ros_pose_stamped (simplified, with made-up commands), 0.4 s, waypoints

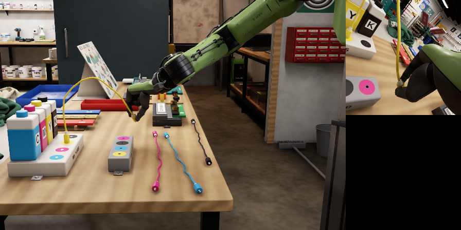R 344 -565 103, 0 -32 -95, 22 -92 32, 4, tips 16 34 124, 16 60 125, 7 45 63, -10 43 56. Base. Camera 1041 337 388, -67 -70 -24, -72 69 1
pose: {position: {x: 0.3445, y: -0.5648, z: 0.1035}, orientation: {x: 0.980, y: 0.109, z: -0.019, w: 0.164}}
gripper: {position: 0.0039}
thumb: {thumb_x: 0.0156, thumb_y: 0.0336, thumb_z: 0.1243}
index: {index_x: 0.0159, index_y: 0.0597, index_z: 0.1254}
middle: {middle_x: 0.0068, middle_y: 0.0453, middle_z: 0.0628}
ring: {ring_x: -0.0102, ring_y: 0.0432, ring_z: 0.0556}
base: {forward: 0.0000, left: 0.0000, turn_left: 0.000}

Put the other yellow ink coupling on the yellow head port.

pose: {position: {x: 0.4189, y: -0.5028, z: 0.1185}, orientation: {x: 0.969, y: 0.135, z: 0.190, w: 0.085}}
gripper: {position: 0.0004}
thumb: {thumb_x: 0.0167, thumb_y: 0.0442, thumb_z: 0.1216}
index: {index_x: 0.0171, index_y: 0.0496, index_z: 0.1225}
middle: {middle_x: 0.0068, middle_y: 0.0454, middle_z: 0.0628}
ring: {ring_x: -0.0102, ring_y: 0.0430, ring_z: 0.0558}
base: {forward: 0.0003, left: 0.0000, turn_left: 0.000}
